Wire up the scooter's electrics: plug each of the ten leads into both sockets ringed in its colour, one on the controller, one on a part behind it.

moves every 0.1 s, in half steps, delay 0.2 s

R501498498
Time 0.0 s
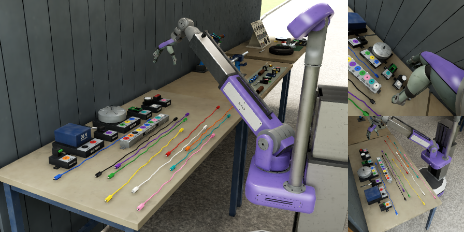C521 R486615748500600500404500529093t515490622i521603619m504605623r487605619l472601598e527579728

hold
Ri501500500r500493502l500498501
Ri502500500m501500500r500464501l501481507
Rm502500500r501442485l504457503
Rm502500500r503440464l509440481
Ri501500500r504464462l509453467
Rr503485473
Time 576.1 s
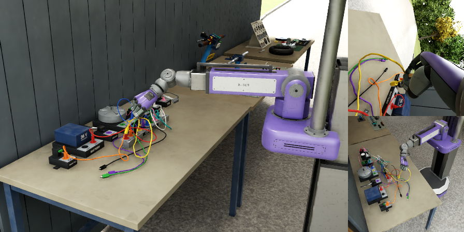C521 R459650625445583506468485407000t518540603i520552603m507533570r492528564l483531556e517609644

R531514418504430498500
R528512421502434497500
R526510430501440498500
R523510437501448498500
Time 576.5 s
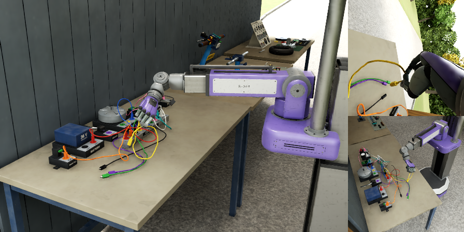C521 R466653606448583482516488402000t518540603i520552603m507533570r492528564l483531556e509611639

R521510446503454500500
R519510456504464498500
R514514465501470498500
R510526477501478498500
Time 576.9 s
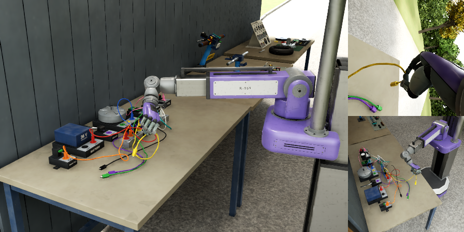C521 R471655592457584466551491414000t518540603i520552603m507533570r492528564l483531556e500612630

R509538485501486498500
R506546492500494500500
R504544498
R502540501500498500500
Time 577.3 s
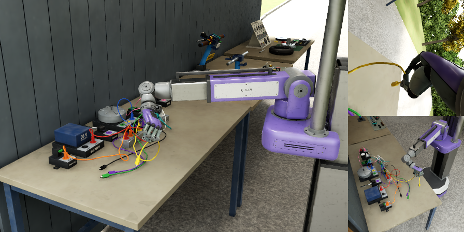C521 R473661586464585461564492424000t518540603i520552603m507533570r492528564l483531556e496617625

R502534504
R506536505
R510542507
R517548513
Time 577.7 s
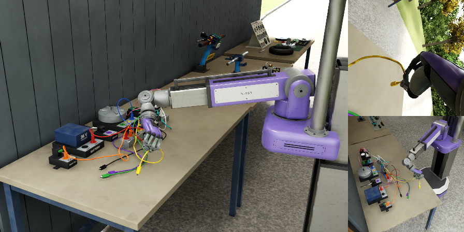C521 R474670586465584460565491425000t518540603i520552603m507533570r492528564l483531556e495624624

R524552521
R532552527
R535550530
R535552530
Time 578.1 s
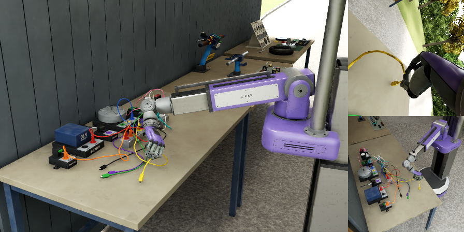C521 R476680588465584460565491425000t518540603i520552603m507533570r492528564l483531556e498633626

R532552527
R529548522
R522540517
R516528512
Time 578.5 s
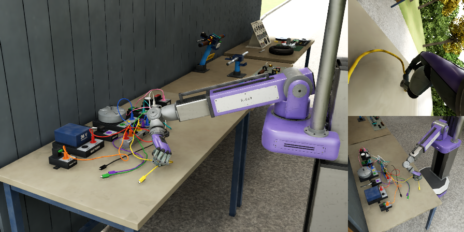C521 R483692594464584460565491425000t518540603i520552603m507533570r492528564l483531556e504642631

R510516510
hold
hold
hold
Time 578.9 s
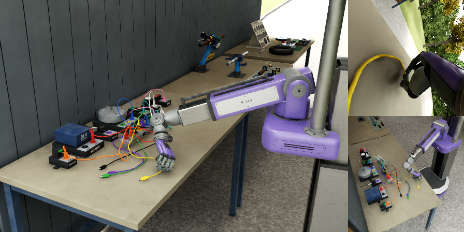C521 R486698597465584460565491425000t518540603i520552603m507533570r492528564l483531556e507648633

Rt501511493i503490492l500500501
Rt500504498i501497496m500500505r500500503l500501504
Rt499493500i499509501m500500509r499501506l500499508
Rt499487501i498516503m500503510r499503512l499501509
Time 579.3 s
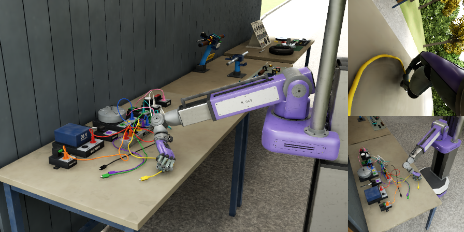C521 R486699597465585460565492425000t518540603i520552603m507533570r492528564l483531557e507648633

Rt500486501i498516503m500502507l500500506
Ri499509502r500502506
Rt500497500i499502500m499502506l500501506
hold
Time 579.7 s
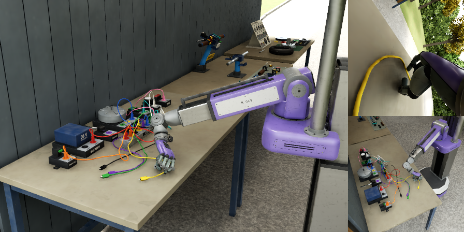C521 R486699597465585460565492425009t517528604i518569605m507535581r491531576l482531566e507648633

Rm500501503
Rm500501502
hold
Rm500500501
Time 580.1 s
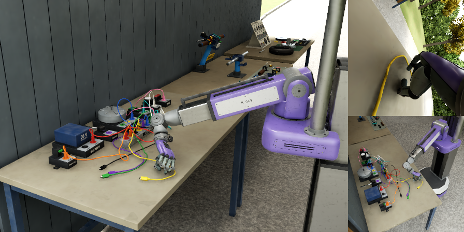C521 R486699597465585460565492425011t517526604i517569605m506536586r492532578l482532570e507648633

hold
hold
R502496501
R502490501
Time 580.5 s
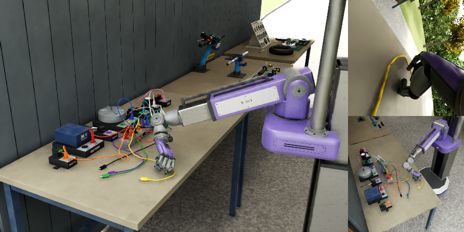C521 R486699597465585460565492425011t517526604i517569605m506536587r492532578l482532571e507648633

R500482500499502502500
R496470495498504503500
R487456485495510509500
R465446463489524524500
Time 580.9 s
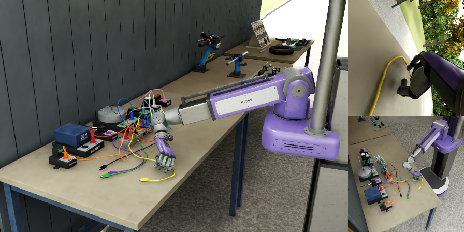C521 R486696597464584460565492424011t517526604i517569605m506536587r492532578l482532571e507647633

R446446449483538535500
R438448450480550540500
R445458463482550537500
R463478482488540526500
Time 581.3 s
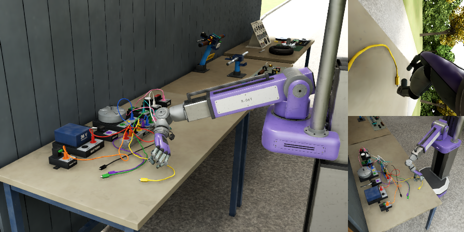C521 R477685588443573462550495413011t517526604i517569605m506536587r492532578l482532571e512641629

R479496494492526517500
R492504501
R499506502
hold
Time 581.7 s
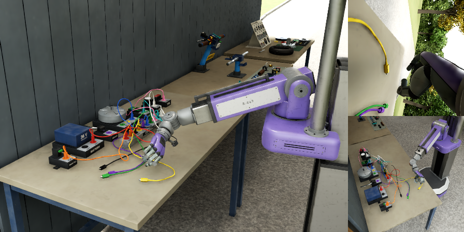C521 R469681584424559474528493404011t517526604i517569605m506536587r492532578l482532571e520642623

hold
hold
R501506498500506500500t500502500i500497500
R501516496500514500500i500498499
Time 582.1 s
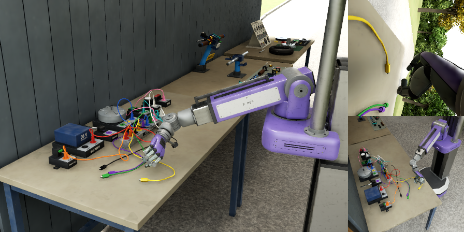C521 R469682585424559474527493404011t517526604i517569605m506536587r492532578l482532571e521643623

R502524491500524500500t500506498i501495498m500499498r500499497l501500498
R501528488499534502500t500502500i500498500m500501500r499500500l500501500
R503532487499538502500t500502499i500497499m500500499r500500499l500501500
R503536487500538500500t500506498i501493497m500499497r500499496l501500498
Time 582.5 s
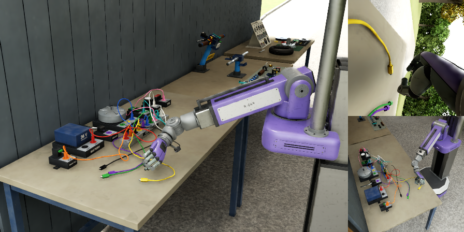C521 R468686583421559484515493401005t518530603i518566604m507536586r492531577l482532569e524645620

R503538490500530500500t500500501i500500501m500500501r500500501l500500501
R502536494500520500500r500500501
R501530498i499504502l500500502
R503524500
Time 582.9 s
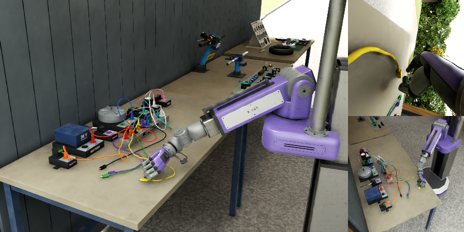C521 R469694581419559503491493401001t517533603i518563604m507535585r491531577l482532569e531651611

R502518501t500499500
R502510501
R502506501
Rt503499501
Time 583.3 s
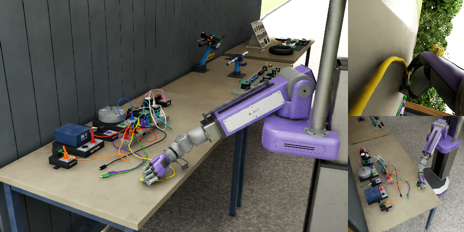C521 R469699581419559505489493401005t516531603i518565605m507536587r491531578l482532570e532656610

hold
Rt504498502
Rt503500501i500498499
R500504500t503504501i501495499
R499506502
R499506502
Rt503503500i501495499
hold
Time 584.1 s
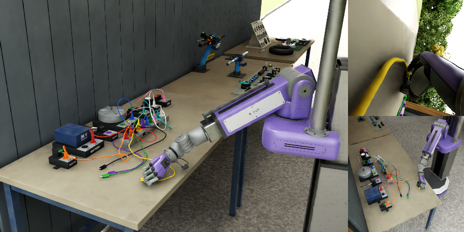C521 R469699581419559505489493401002t515533604i518564605m507536587r491531578l482532570e532656610

Rt503503500
Rt502498500i500499499
R499504502t503501499i501496498m500500498r500500498l501500499
R500494503t503504498i502493497m500498496r500499496l502499496
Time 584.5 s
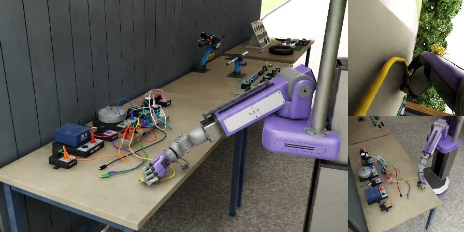C521 R469699581419559504489492401000t515535604i518563605m507536587r491531578l482532570e532656610

R502480504t503506498i502492496m500498496r500499496
R502470504t501504499i500495498m500498496r500499496l502499496
R502468501i500497499m500498496r500499496l501499496
R502478501t500503499i500498500m500498496r500499496l501499496
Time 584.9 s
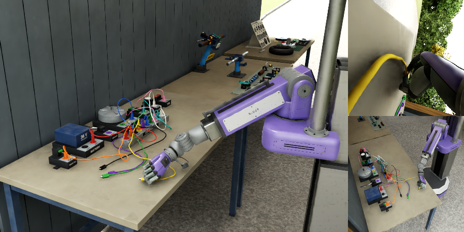C521 R469697581419559504489493401000t517534603i519561604m507534583r492530575l483531566e532655610

Rt500503498m500499496r500499496l501500497
Rr500499496
Rm500500497r500500496l500501499
Rt500504498i501496498l500501500
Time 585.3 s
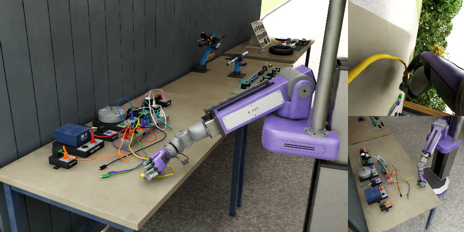C521 R469693581419559504489493401000t517535604i519561605m507533578r492529571l483530562e533651610

Rt500507496i501493496m500500498
Rt501509495i502491495m500500497r500500497l501500499
R502496501m500500497r500500496l501500498
Rt501511495i502491496m500500496
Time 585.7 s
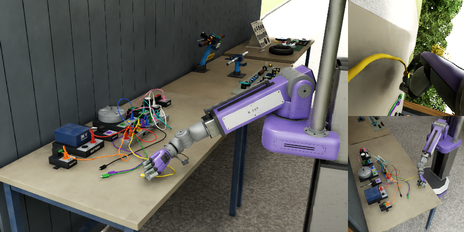C521 R469693581419559504489493401000t517535604i519561604m507533575r492529568l483531560e533651610

R500494503r500500496l500500499
R500494503i500492496m500500498l500500499
R502494501t501511494
R502494501
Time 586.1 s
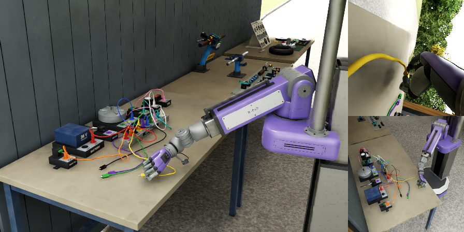C521 R469693581419559504489493401000t517535604i520560604m507533571r492529565l483531557e533651610

R502492501
hold
R502494501
R500494503
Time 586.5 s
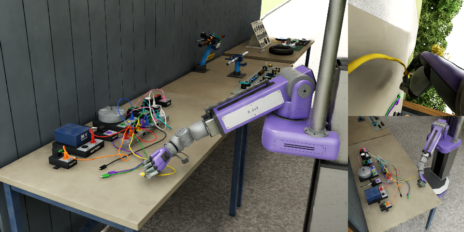C521 R469692581419559504489493401000t517536604i519560604m507533571r492529564l483531557e533650610

R500492503
R502492501
R502494501
R503494502
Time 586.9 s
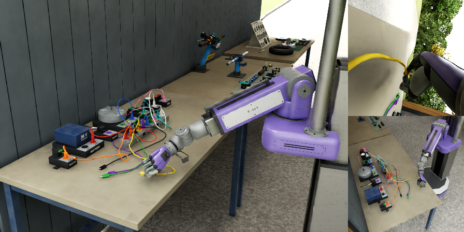C521 R469691581419559504489493401000t517536604i519560604m507533571r492529564l483531557e533649610

Rt501511492m500500499
R502496501
hold
R500496503
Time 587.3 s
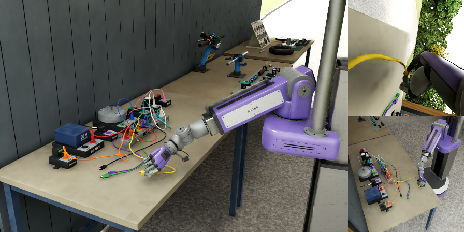C521 R469690581419559504489493401000t517536604i519560604m507533570r492529564l483531557e533649610

hold
R502498501
hold
hold
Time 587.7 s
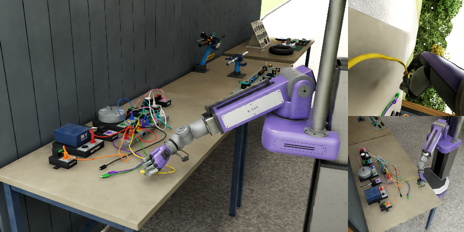C521 R469690581419559504489493401000t517536604i519560604m507533570r492529564l483531557e533648610

R502494501
R500488503
R500478503
R499470504
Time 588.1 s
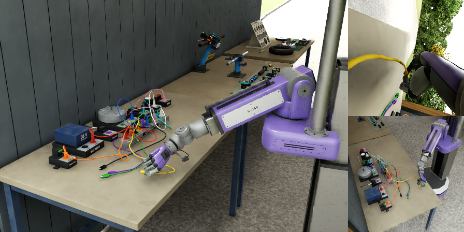C521 R469689581419559504489493401000t517536604i519560604m507533570r492529564l483531557e533648610

R494470508498502499500
R492476514495502496500
R489480521493502492500
R485478529490504490500
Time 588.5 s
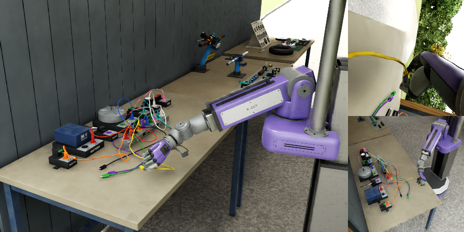C521 R468684582420560505488492401000t517536604i519560604m507533570r492529564l483531557e533644610

R482476539485508486500
R483474545482510484500t500511492i502492497
R481472554482512481500
R478470561479514479500
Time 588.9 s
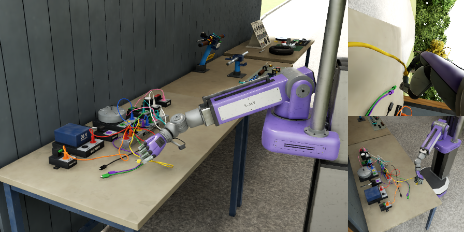C521 R465680589426567502484485402000t517536604i519560604m507533570r492529564l483531557e529640616

R476470570474522478500
R476468577473530476500
R478466584471540472500
R478464591473550469500
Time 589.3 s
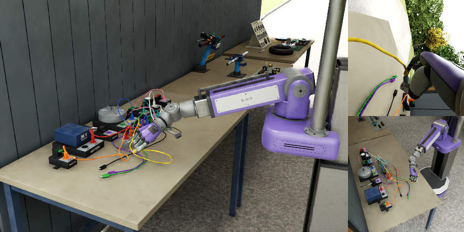C521 R460675601437578499468473409000t516536604i520561605m507533570r492529564l483531557e523635626

R477464596473556466500t502512491i501489494
R477466599471558465500t502514490i501487493
R480468598471558465500t502516488i501485491
R482468599470558467500t503518487i503484490
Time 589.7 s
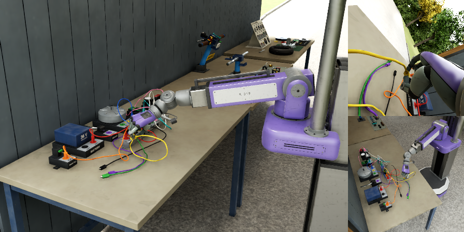C521 R455668620457590501433469433000t516536603i520560605m507533570r492529564l483531557e518627636

R483470598469558468500t503520485i502483489
R485474595470560470500t504521484i502482488
R486478593471564472500
R489480593472566474500
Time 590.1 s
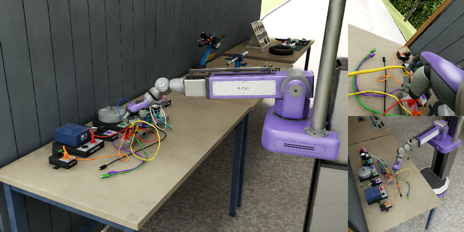C521 R452662640480598492406479473000t515537604i519560604m507533570r492529564l483531557e512618648

R491482591474568478500
R492484592476572479500
R493488591476574482500
R495492589478576483500
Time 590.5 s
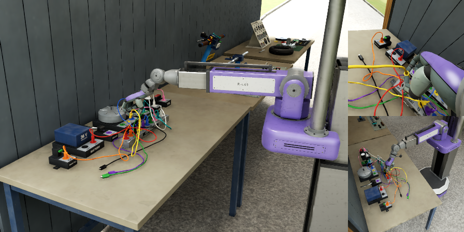C521 R449659659492597479403496522000t515537604i519560604m507533570r492529564l483531557e506611658

R497494586481578488500
R497496583485580491500
R497500583486582495500
R495502582491584498500
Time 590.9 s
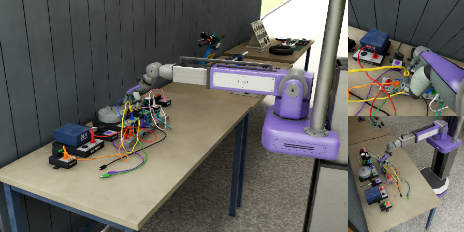C521 R447657677487594469429513569000t515537604i519560604m507533570r492529564l483531557e500607666

R493504581496584502500
R491506577499584504500
R488508571504582508500
R484510566508580509500
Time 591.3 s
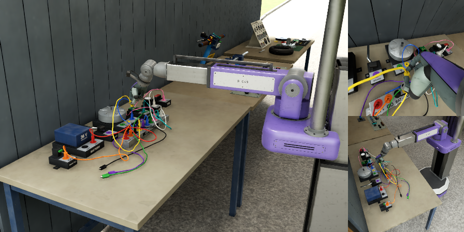C521 R445658695471592475480520596000t515537604i519560604m507533570r492529564l483531557e493607671

R481510558510572510500t505521482
R480512553512566514500
R481514541513556515500
R483516535513548515500
